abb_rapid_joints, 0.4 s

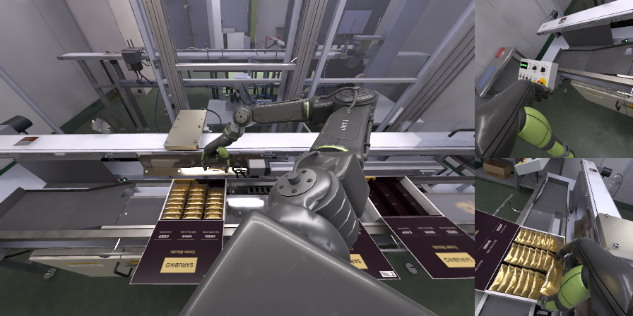R joints 50 96 -65 113 118 -45 -14, 358 -352 168, -21 32 -92, 91 41 -6, 45, tips 15 6 124, 15 88 125, 6 43 69, -10 40 61, -22 40 56. L joints 82 59 -49 120 71 -101 51, 449 253 360, 0 0 -100, -100 0 0, 96, tips 15 12 123, 21 -106 124, 4 -106 125, -13 -107 122, -28 -104 102. Torso joints 388. Base. Head -56 45. Camera 66 -68 624, 40 -59 -71, -83 -56 0
T_ROB_R: MoveAbsJ [49.9,96.1,-65.1,112.7,118.4,-45.2,-14.5], vmax, fine, tool0;
T_ROB_R: g_MoveTo 45.0;
T_ROB_R: Set_thumb [14.9,5.8,124.3];
T_ROB_R: Set_index [14.8,88.1,125.3];
T_ROB_R: Set_middle [6.0,43.3,68.8];
T_ROB_R: Set_ring [-9.9,40.2,61.3];
T_ROB_R: Set_little [-21.8,39.7,55.6];
T_ROB_L: MoveAbsJ [82.0,58.7,-49.1,119.9,71.4,-100.9,51.3], vmax, fine, tool0;
T_ROB_L: g_MoveTo 96.0;
T_ROB_L: Set_thumb [15.1,12.0,123.1];
T_ROB_L: Set_index [21.1,-105.7,124.2];
T_ROB_L: Set_middle [4.0,-106.2,125.3];
T_ROB_L: Set_ring [-12.5,-106.9,121.5];
T_ROB_L: Set_little [-28.1,-104.4,102.2];
Set_torso [387.6];
Set_base [0.0,0.0,0.0];
Set_head [-55.9,45.0];

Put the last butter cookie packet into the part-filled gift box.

T_ROB_R: MoveAbsJ [44.2,83.9,-70.4,93.8,137.9,-49.8,-44.5], vmax, fine, tool0;
T_ROB_R: g_MoveTo 30.2;
T_ROB_R: Set_thumb [14.9,10.0,124.4];
T_ROB_R: Set_index [14.9,84.1,125.4];
T_ROB_R: Set_ring [-10.0,40.3,61.2];
T_ROB_R: Set_little [-21.5,39.7,55.5];
T_ROB_L: MoveAbsJ [82.0,58.8,-49.0,120.0,71.4,-100.8,51.3], vmax, fine, tool0;
Set_head [-55.8,45.0];
